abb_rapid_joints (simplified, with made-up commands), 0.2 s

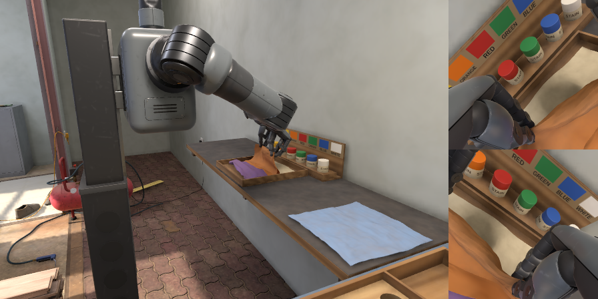R joints 63 5 -71 73 39 -82 82, 552 160 903, -26 3 -97, 97 -5 -26, 0, tips 16 35 122, 24 48 124, 6 47 123, -14 43 56. L joints 72 77 -97 99 79 -36 32, 591 330 901, -24 3 -97, -95 22 24, 0, tips 17 -39 125, 24 -52 125, 6 -50 125, -14 -43 56. Torso joints 711. Base. Camera -77 -822 1218, 36 90 -25, 93 -38 -1
T_ROB_R: MoveAbsJ [63.5,5.4,-71.3,72.9,39.3,-82.2,82.2], v10, fine, tool0;
T_ROB_R: g_MoveTo 0.0;
T_ROB_R: Set_thumb [16.0,34.8,122.5];
T_ROB_R: Set_index [23.6,48.3,124.2];
T_ROB_R: Set_middle [5.6,46.6,123.0];
T_ROB_R: Set_ring [-13.5,42.6,56.1];
T_ROB_L: MoveAbsJ [71.7,77.5,-97.4,99.3,78.8,-36.5,31.9], v10, fine, tool0;
T_ROB_L: g_MoveTo 0.0;
T_ROB_L: Set_thumb [16.8,-38.6,124.7];
T_ROB_L: Set_index [23.9,-51.8,125.3];
T_ROB_L: Set_middle [5.6,-49.6,124.9];
T_ROB_L: Set_ring [-13.5,-42.5,56.4];
Set_torso [711.2];
Set_base [0.0,0.0,0.0];

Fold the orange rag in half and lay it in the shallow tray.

T_ROB_R: MoveAbsJ [64.0,4.2,-71.6,69.0,39.2,-79.8,80.9], v80, fine, tool0;
T_ROB_R: Set_thumb [21.0,65.9,108.4];
T_ROB_R: Set_index [22.5,29.8,115.1];
T_ROB_R: Set_middle [5.6,33.5,114.6];
T_ROB_R: Set_ring [-13.4,42.6,56.0];
T_ROB_L: MoveAbsJ [71.6,75.2,-98.1,96.5,79.0,-35.4,31.4], v80, fine, tool0;
T_ROB_L: Set_thumb [19.9,-63.9,114.9];
T_ROB_L: Set_index [22.9,-38.6,120.4];
T_ROB_L: Set_middle [5.6,-39.3,119.1];
T_ROB_L: Set_ring [-13.4,-42.6,56.3];
